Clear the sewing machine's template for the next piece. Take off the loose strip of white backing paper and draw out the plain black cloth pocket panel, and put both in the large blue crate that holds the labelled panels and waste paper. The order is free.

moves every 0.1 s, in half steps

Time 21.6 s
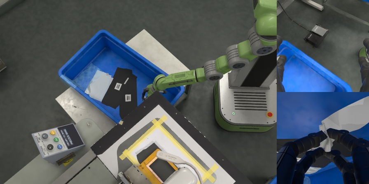C567 R493965438460592498504500400000t516501645i518513647m482504648r482496648e590878442 L668874301427567515525506597126t518574647i518426647m482426647r482574647e723833368

hold
hold
L503502504
R502500501
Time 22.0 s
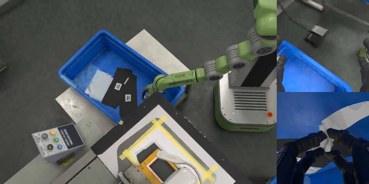C567 R493964438460592498504500400000t516501645i518513647m482504648r482496648e590879442 L668874301427567515525506597126t518574647i518426647m482426647r482574647e723833368

Rm500452457r500548457
Rt502521485i500461474m500462470r500538470
R502498501t502498497i500485491m500489490r500510490
Rt502479502i500506499m500514499r500486499
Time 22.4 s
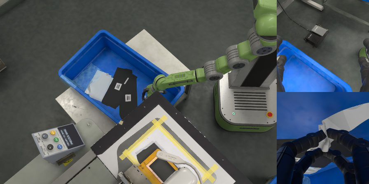C567 R493965438460592498504500400000t517497644i518511646m482505646r482494646e590879442 L668874301427567515525506597126t518574647i518426647m482426647r482574647e723833368

Rt502477502i500511500m500518500r500482500
Rt501479502i500516502
Rt500492501i500509502
Rt500499500i500503500
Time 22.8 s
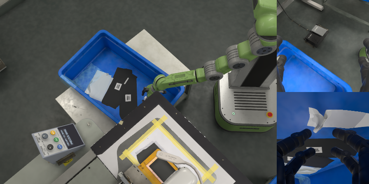C567 R493965438460592498504500400033t519475647i518523647m482522647r482478647e590879442 L668874301427567515525506597126t518574647i518426647m482426647r482574647e723833368

Rt500502500
Rt500502500i500499500
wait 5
R500498500
hold
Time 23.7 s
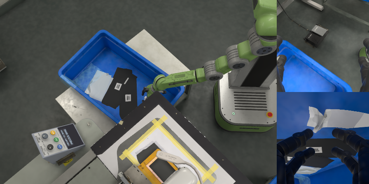C567 R493965437460592498504500400030t519477647i518523647m482523647r482477647e590878442 L668874301427567515525506597126t518574647i518426647m482426647r482574647e723833368

hold
hold
R502476501t500495500i500505500m500505500r500495500
R502452501502500501500t500490500i500510500m500510500r500490500
R502426501t500485500i500515500m500515500r500485500
